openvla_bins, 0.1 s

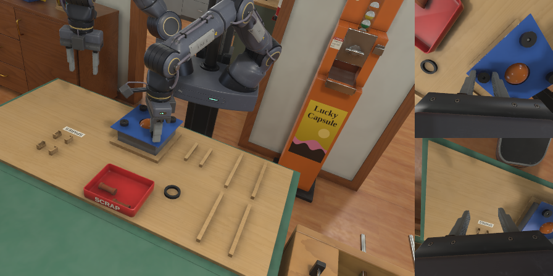R -383 -216 967, -18 79 59, 98 12 14, 59. L -149 -13 890, -18 79 59, -32 -62 72, 33. Base. Camera 634, 18 -79 -59

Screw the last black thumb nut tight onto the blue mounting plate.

128 128 128 128 128 128 136 128 128 128 133 110 114 0 128 128 128
